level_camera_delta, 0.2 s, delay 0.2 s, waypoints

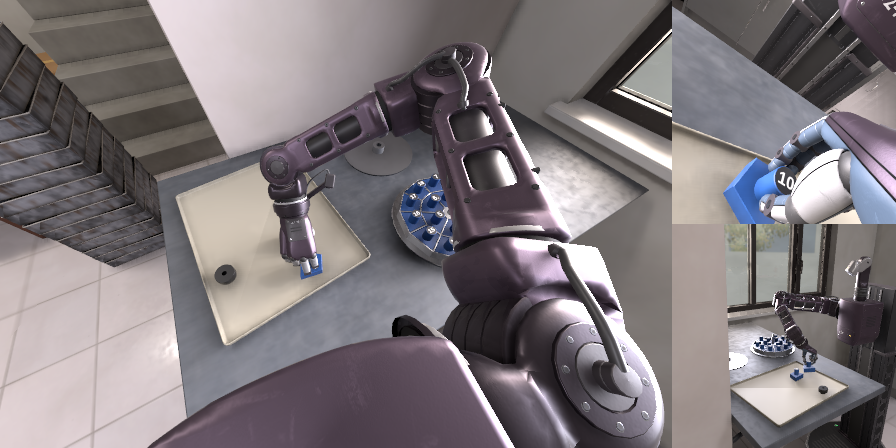R -56 441 195, 0 100 0, 19 0 -98, 18, tips 13 24 105, 20 54 106, 5 55 105, -8 34 52, -18 33 47. Base. Head -20 57. Camera 508, 0 84 54, 100 0 0

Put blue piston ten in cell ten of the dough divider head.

R540415514500515500486t501507498i499496499m500497499r500501498l500501498 B500500500 E502500
